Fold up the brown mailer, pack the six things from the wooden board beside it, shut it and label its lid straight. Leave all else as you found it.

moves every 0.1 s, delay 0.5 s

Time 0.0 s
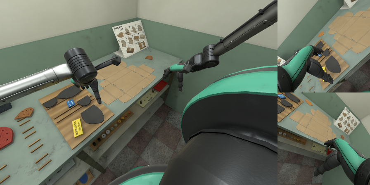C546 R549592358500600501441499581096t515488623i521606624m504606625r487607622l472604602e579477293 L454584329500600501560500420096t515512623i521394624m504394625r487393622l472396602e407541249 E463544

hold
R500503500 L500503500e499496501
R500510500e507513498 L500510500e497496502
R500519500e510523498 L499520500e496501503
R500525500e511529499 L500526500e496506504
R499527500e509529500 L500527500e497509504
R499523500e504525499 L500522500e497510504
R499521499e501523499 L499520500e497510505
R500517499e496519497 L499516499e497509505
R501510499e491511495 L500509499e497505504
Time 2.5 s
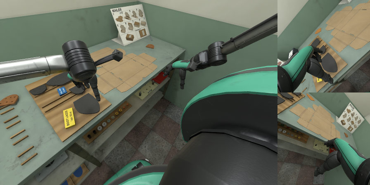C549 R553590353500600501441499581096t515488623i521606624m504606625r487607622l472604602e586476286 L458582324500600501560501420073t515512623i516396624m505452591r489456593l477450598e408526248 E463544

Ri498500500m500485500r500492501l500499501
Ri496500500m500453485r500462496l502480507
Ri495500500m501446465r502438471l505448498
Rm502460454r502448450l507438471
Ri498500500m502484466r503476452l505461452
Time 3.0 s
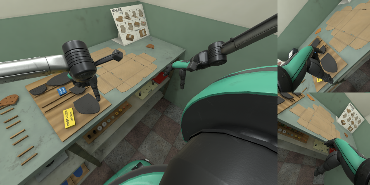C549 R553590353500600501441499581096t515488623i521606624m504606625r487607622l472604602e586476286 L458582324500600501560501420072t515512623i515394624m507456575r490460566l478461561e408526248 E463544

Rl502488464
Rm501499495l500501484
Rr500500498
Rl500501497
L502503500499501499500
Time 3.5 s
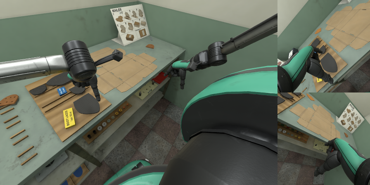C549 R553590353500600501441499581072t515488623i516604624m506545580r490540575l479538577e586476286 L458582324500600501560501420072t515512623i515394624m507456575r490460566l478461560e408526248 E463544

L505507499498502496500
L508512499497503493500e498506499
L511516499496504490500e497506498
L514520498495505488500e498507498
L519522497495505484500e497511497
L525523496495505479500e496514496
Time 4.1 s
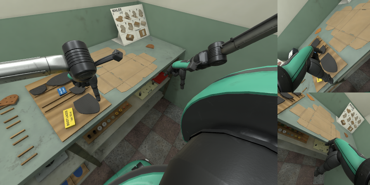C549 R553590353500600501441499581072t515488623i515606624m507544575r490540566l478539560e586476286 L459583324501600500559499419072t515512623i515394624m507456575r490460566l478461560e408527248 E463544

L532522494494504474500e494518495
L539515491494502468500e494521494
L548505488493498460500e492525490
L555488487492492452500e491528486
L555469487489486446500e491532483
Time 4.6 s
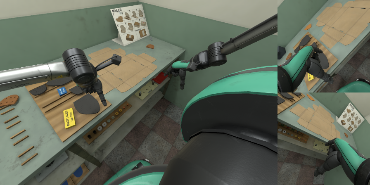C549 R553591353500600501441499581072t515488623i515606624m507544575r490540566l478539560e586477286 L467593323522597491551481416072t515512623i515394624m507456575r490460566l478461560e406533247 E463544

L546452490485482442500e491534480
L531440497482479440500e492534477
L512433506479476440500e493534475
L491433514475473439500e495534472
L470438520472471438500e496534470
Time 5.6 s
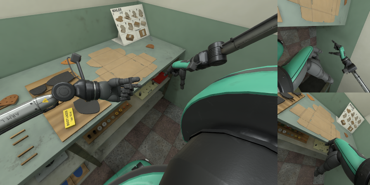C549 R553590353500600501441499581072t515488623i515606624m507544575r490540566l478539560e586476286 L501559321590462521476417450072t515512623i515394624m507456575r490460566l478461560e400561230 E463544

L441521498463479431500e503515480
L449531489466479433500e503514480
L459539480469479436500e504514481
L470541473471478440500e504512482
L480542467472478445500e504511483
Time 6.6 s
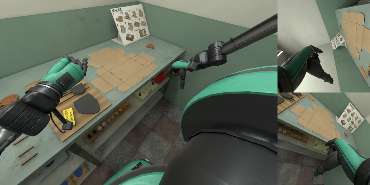C549 R553590353500600501441499581072t515488623i515606624m507544575r490540566l478539560e586476286 L440566326448539576430533436072t515512623i515394624m507456575r490460566l478461560e401578207 E463544

L505518466483483477500e502503492
L505513470485486482500e502502493
L504510475488488486500e501502495
L503507480490491490500
L502504486493494493500
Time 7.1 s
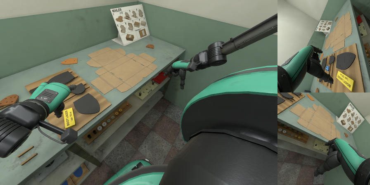C549 R553590353500600501441499581072t515488623i515606624m507544575r490540566l478539560e586476286 L439586305476591535486532406072t515512623i515394624m507456575r490460566l478461560e403581199 E463544

L502501493496497496500
L501500498
hold
hold
hold
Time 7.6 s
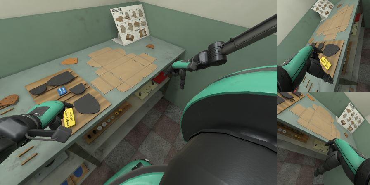C549 R553590353500600501441499581072t515488623i515606624m507544575r490540566l478539560e586476286 L442592290497599511512511401072t515512623i515394624m507456575r490460566l478461560e403582196 E463544

R499500501
R498501503
R496503506501500501500
R495504508502499502500
R493506511503499502500
R490507513503499502500
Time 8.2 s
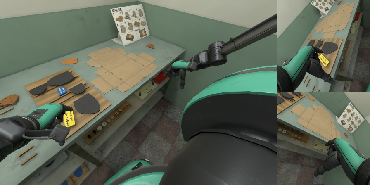C549 R553590353500600501441499581072t515488623i515606624m507544575r490540566l478539560e586476286 L443592289499600508514508401072t515512623i515394624m507456575r490460566l478461560e403582196 E463544

R486508514503499502500
R483509516503499503500
R479510517503499503500e523535512
R476510517502498503500e522540513
R472510516502497504500
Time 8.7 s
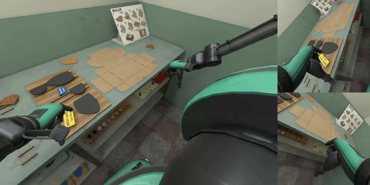C549 R549593358497600504440495580072t515488623i515606624m507544575r490540566l478539560e592483289 L443592289499600508514509401072t515512623i515394624m507456575r490460566l478461560e403582196 E463544

R466511515501497504500e516548516
R461510513500496504500e511550518
R456508511499494505500e505553520
R451506508499492505500e500554520
R447504504498491505500e492554522
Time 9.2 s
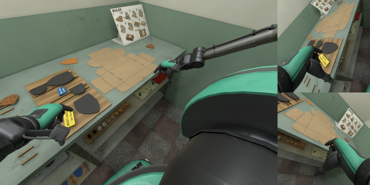C549 R538598366491599507438489578072t515488623i515606624m507544575r490540566l478539560e602501296 L443592289499600508514508401072t515512623i515394624m507456575r490460566l478461560e403582196 E463544

R444502499497489504500
R442499495497486502500
R441497490498483500500
R443495486499479499500
R446492481500476497500
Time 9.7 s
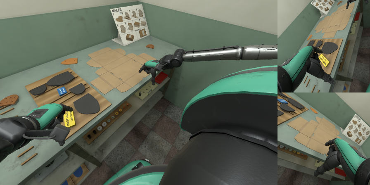C549 R514602371483598503430486570072t515488623i515606624m507544575r490540566l478539560e603528306 L442592289499600508514509401072t515512623i515394624m507456575r490460566l478461560e403582196 E463544

R450489477501473496500
R454488474503471495500
R458486472503469495500
R462483471504468495500e453516513
R466481470504469497500e454513510
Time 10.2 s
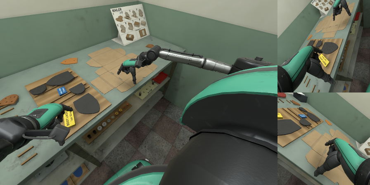C549 R485601364484599493411489544072t515488623i515606624m507544575r490540566l478539560e588552317 L443592289499600508514509401072t515512623i515394624m507456575r490460566l478461560e403582196 E463544

R471480471504470498500e457509507
R475480473504472499500e460505506
R479481475503475499500e464503504
R483483478503478499500e468501503
R487484482502481500500e474499501
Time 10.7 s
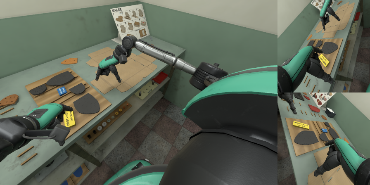C549 R464593350497600493401496491072t515488623i515606624m507544575r490540566l478539560e565562325 L443592289499600508514509401072t515512623i515394624m507456575r490460566l478461560e403582196 E463544

R490488486502485500500e480499500
R493491489501490500500
R496495493501494500500
hold
hold
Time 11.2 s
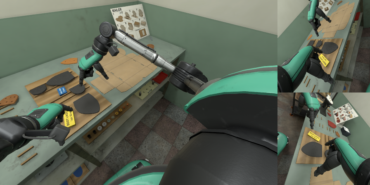C549 R454584338500600499414499449072t515488623i515606624m507544575r490540566l478539560e547563327 L443592289499600508514508401072t515512623i515394624m507456575r490460566l478461560e403582196 E463544

hold
Rt500505501i500496501 Lt500495501i500504501
Rt500510502i500490502 Lt500490502i500510502
Rt500512501i500489501 Lt500488501i500511501
Rt500511499i500487496 Lt500489499i500513496
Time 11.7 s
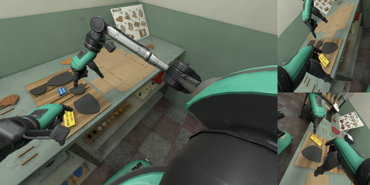C549 R452582335500600500420500440072t515488623i515606624m507544575r490540566l478539560e543563327 L443593289499600508514508401072t515512623i515394624m507456575r490460566l478461560e403582196 E463544

Rt500510494i500489491 Lt500490494i500511491
Rt500511487i500488484 Lt500489487i500512484
Rt501512487i500493493 Lt501488487i500507493
Rt500512498i501490498m500500498r500500498l501500499 Lt500488498i501510498m500500498r500500498l501500499
Rt499500497i500499496m500500499r500500499l501500500 Lt499500497i500501496m500500499r499500500l501500500
Rt500503496i500497498 Lt500497496i500503498r499500500
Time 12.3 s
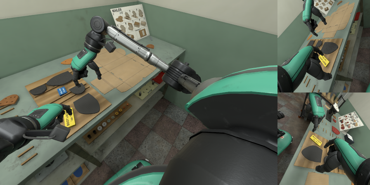C549 R452582335500600500420500441045t515505623i515586621m507544575r490540566l478539560e543563327 L443592289499600508514508401045t515495623i515414621m507456575r490460566l478461560e403582196 E463544

Rt501512493i501491497m500500497r500501498l500500498 Lt501488493i501509497m500500498r500500498l500500498
Rt500499496i500502498m500500501r500500501l500499500 Lt500501496i500498498m500500501r500500501l500501500
Rt500500501i501499498m499500500r500500499l500500499 Lt500500501i500501498m500500499r501500500l500500499
Rt500492499i499507498m500500502r500500502l500500501 Lt500508499i499493498m500500501r500500502l500500501
Rm500500501r500500501l500500501
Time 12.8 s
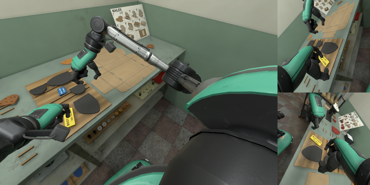C549 R452582335500600500420500441029t515516611i516576610m507544574r490540565l479539559e543563327 L443592289499600508514508401029t515484611i516424610m507456574r490460566l479461559e403582196 E463544

hold
hold
hold
hold
B501497501
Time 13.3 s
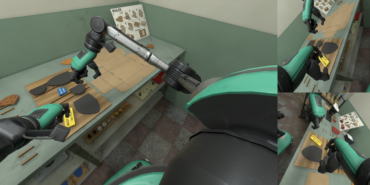C549 R452582335500600500420500441029t516517607i516577608m506544574r490540566l479539559e543563327 L443592289499600508514508401029t516483607i516423608m507456574r490460566l478461559e403582196 E463544

B503490502
B505482504
B508474506
B510467509
B513460510
B514454512
B516448513
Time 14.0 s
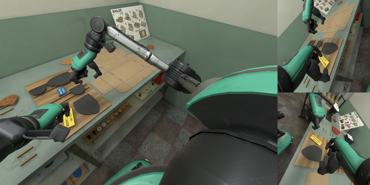C549 R452582335500600501420501441030t516515607i516578607m506544574r490540566l479539559e544563328 L443593290499600509514509401030t516484607i516422607m507456574r490460566l478461559e404582197 E463544

B518442515
B520437515
B521434516
B522431517
B522429518
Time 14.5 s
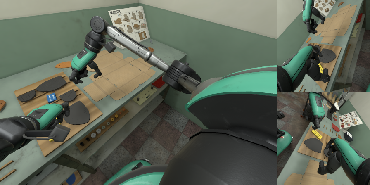C549 R452582335500600500420500441030t516515607i516578607m506544574r490540566l479539560e543563327 L443593290499600509514509401030t516484607i516422607m507456574r490460566l478461559e404582197 E463544

B522428518
B523428518
B523428518
B522430517
B521433517
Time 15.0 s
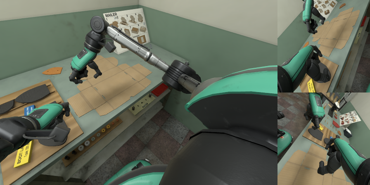C549 R452582335500600500420500441030t516515607i516578607m506544574r490540566l479539560e543563327 L443593289499600508514509401030t516484607i516422607m507456574r490460566l478461559e404582196 E463544

B520436516
B519440515
B517446513
B515451512
B513457511
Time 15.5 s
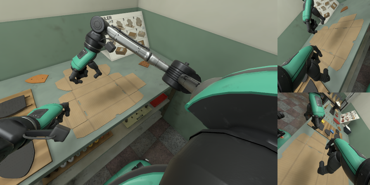C549 R452582335500600500420500441030t516515607i516578607m506544574r490540566l479539560e543563327 L442592289499600508514508401030t516484607i516422607m507456574r490460566l478461559e403582196 E463544

B511464509
B509472507
B506479505
B504487503
hold
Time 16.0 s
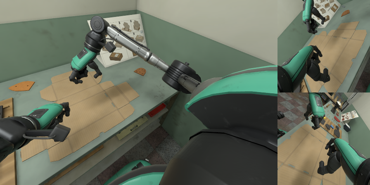C549 R452582335500600500420500441030t516515607i516578607m506544574r490540566l479539560e543563327 L442593289499600508514508401030t516484607i516422607m507456574r490460566l478461559e403582196 E463544

hold
hold
hold
hold
hold
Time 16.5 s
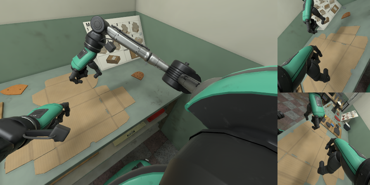C549 R452582335500600500420500441030t516515607i516578607m506544574r490540566l479539560e543563327 L442592289499600508514508401030t516484607i516422607m507456574r490460566l478461559e403582196 E463544

E510502
E535506
E569512
E599517
E614519
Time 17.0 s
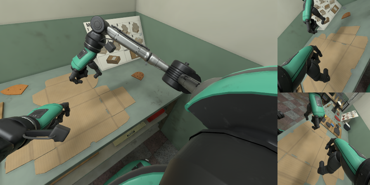C549 R452582335500600500420500441030t516515607i516578607m506544574r490540566l479539560e543563327 L443592289499600508514508401030t516484607i516422607m507456574r490460566l478461559e403582196 E463544

E610519
E586515
hold
hold
hold
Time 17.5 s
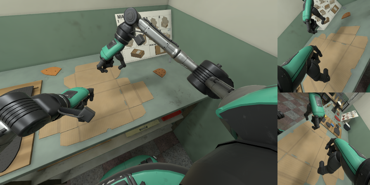C553 R490580346500600500404500471030t516515607i516578607m506544574r490540566l479539560e573561308 L466591306502600508481508402030t516484607i516422607m507456574r490460566l478461559e398581232 E483547

hold
hold
hold
hold
R496519494t499496506i499504507 L503515488
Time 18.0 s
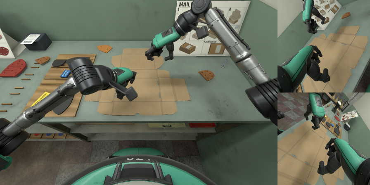C557 R525579345500600500400500500030t516515607i516578607m506544574r490540566l479539560e594560285 L490590314504600507453508412030t516484607i516422607m507456574r490460566l478461559e403580262 E500550

R493539489t499492512i499510515 L507530476
R491551486t500489515i500510515 L509538470
R491549486t500491511 L508538471
R491549486t502495505i500504503 L506540476
R492545487t500499501 L503540482
R495533492t499499500 L501530490
R498521497t500498500 L500519496
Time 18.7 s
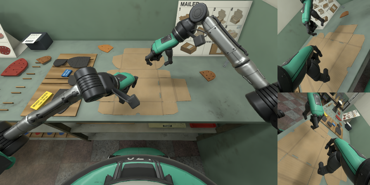C557 R524590342500600500400500500041t515509616i515587620m506544574r490540566l479539560e594566280 L492598308504600507453508412030t516485607i516422607m507456574r490460566l478461559e402582256 E500550

R499514500t499498500 L500511500
R500512500 L500510500
R500507500
hold
hold
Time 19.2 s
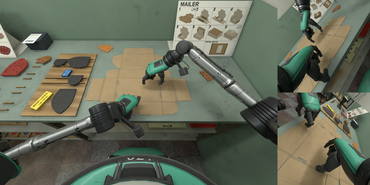C557 R520611337500600500400500500051t515502624i515593625m506544574r490540566l479539560e594573275 L494616299504600508453509412030t516485607i516422607m507456574r490460566l478461559e401585246 E500550

L500500500
Ri500499501
L500502500
L500503501
Ri501500500
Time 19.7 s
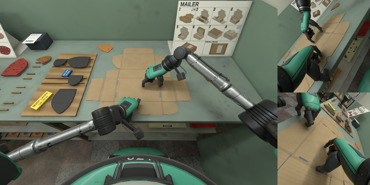C557 R520615337500600500400500500052t515501624i515593625m506544574r490540566l479539560e594574274 L494619299504600508453509412030t516485607i516422607m507456574r490460566l478461559e400585246 E500550

L500501500
hold
hold
L500503500
L500505500
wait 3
R500507500 L500503508
R500512500 L500502513t501501501
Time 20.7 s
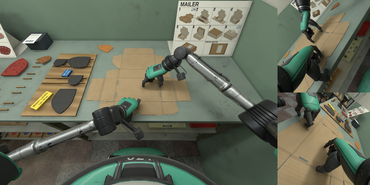C557 R520615337500600500400500501052t515501624i515592626m506544574r490540566l479539560e594574274 L495620299504600508453509412030t516484607i516422607m507456574r490460566l478461559e401585245 E500550

R501513500 L500502515
R501513500499500499500t500501500 L499502512
Lt500501500
Ri500501500 Lt499500500
Rt501502501 L500503505t497500500
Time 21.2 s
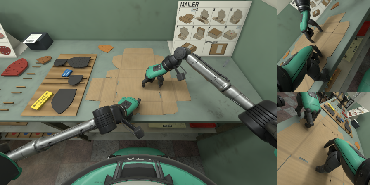C556 R519615338499600501400499501052t515500624i515592626m506544574r490540566l479539560e594575275 L495620302504600507453508412030t516484607i516422607m507456574r490460566l478461559e401586247 E500550

Lt497499500
Rt501503501i500502500 L499503504
L499501504t497498499
L499498504t496498499e497497503
L499494505t496498499
Ri501502500 L499492505t496497499
Rt501503500 L500494504
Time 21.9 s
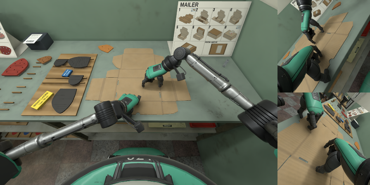C556 R519615338499600501400499501052t514500624i515591625m506544574r490540566l479539560e594575275 L495620304504600507453508412032t518486608i516422607m507456574r490460566l478461559e402586249 E500550

L500497504
hold
Rt501504501i501500500 Lt498497498
L499498505
L499492506
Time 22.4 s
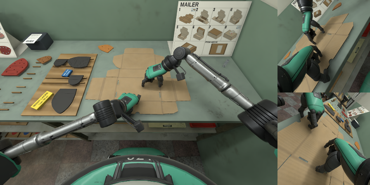C556 R519615338500600501400500501053t515501624i515593625m506544574r490540566l479539560e594575275 L495618304504600507453508412032t516486608i516422607m507456574r490460566l478461559e401585250 E500550

Ri501499500 L500486507t498497498
L500481510
R502513499t501504500 L501479512t501501500
L500478517t502502501
Ri502498501 L501480522
Ri502497501 L500484529
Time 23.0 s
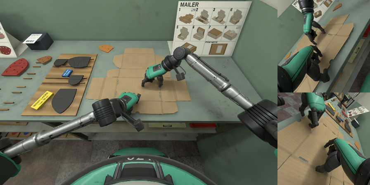C556 R519615338500600501400500501053t515501625i515594625m506544574r490540566l479539560e594574275 L495615305504600508453509412029t514483606i516422607m507456574r490460566l478461559e402585251 E500550

L501489533
Rt500504501i501496502 L501500534
L503510533
Ri501496501 L503516530
Ri501499500 L502516526
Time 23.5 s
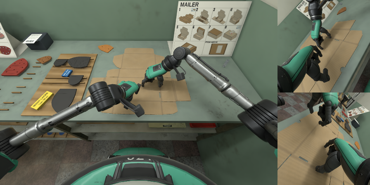C556 R520615338500600501400500501053t516501624i515594625m506544574r490540566l479539560e594574275 L495604314504600507453509412030t516484607i516422607m507456574r490460566l478461559e405583259 E500550

Rt500509501i501493501m500500499r500500499l500500499 L501514520
Rt500516500i501486501m500500497r500500497l501500497 L500511515
Rt500519500i501483501 L500507508
Rm500500497r500500497l501501497
Ri501484501m500500497r500500497l501500497
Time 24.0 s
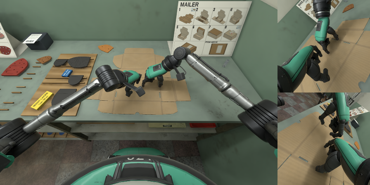C556 R520615338500600501400500501053t515501624i515594626m506544574r490540566l479539560e594574275 L496608329504600507453508412030t516484607i516422607m507456574r490460566l478461559e410583264 E500550

Rt501513500i501486500m500500497r500500497l500500498
Rt501509500i501490500m500500497r500500497l500500498
Rt501506500i501493500m500500497r500500497l500500498
Rt501504500i501495500m500500497r500501498l500501498
Rt500502501i501496501m500501498l500501499
